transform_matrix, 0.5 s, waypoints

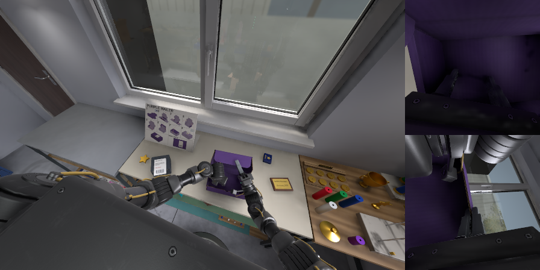R 558 -8 195, 66 64 40, -48 -6 88, 2. L 494 68 16, 21 -3 -98, -16 -99 0, 59. Base. Camera 121 29 864, 62 24 -74, 36 -93 0
right matrix: -0.586 -0.476 0.656 0.558 0.766 -0.060 0.640 -0.008 -0.265 0.878 0.400 0.195; gripper: 0.002
left matrix: 0.964 -0.162 0.209 0.494 -0.158 -0.987 -0.034 0.068 0.212 0.000 -0.977 0.016; gripper: 0.059
base: 0.000 0.000 0.000

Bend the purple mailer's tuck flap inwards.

right matrix: -0.628 -0.218 0.747 0.541 0.770 -0.031 0.638 -0.020 -0.116 0.975 0.188 0.220; gripper: 0.040
left matrix: 0.965 -0.162 0.207 0.492 -0.159 -0.987 -0.031 0.070 0.210 -0.003 -0.978 0.005; gripper: 0.060
base: 0.000 0.000 0.001
